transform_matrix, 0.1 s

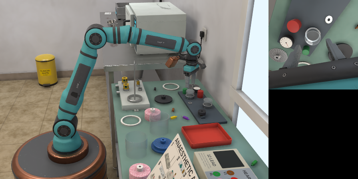R 814 136 109, -1 0 -100, -50 -86 1, 65. Base. Camera 685 -1605 849, -11 90 -41, 99 11 -1
matrix: 0.865 -0.503 -0.005 0.814 -0.503 -0.865 -0.004 0.136 -0.002 0.006 -1.000 0.109; gripper: 0.065
base: 0.000 0.000 0.000

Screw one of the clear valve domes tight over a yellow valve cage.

matrix: 0.865 -0.503 -0.002 0.818 -0.503 -0.865 0.003 0.135 -0.003 -0.001 -1.000 0.096
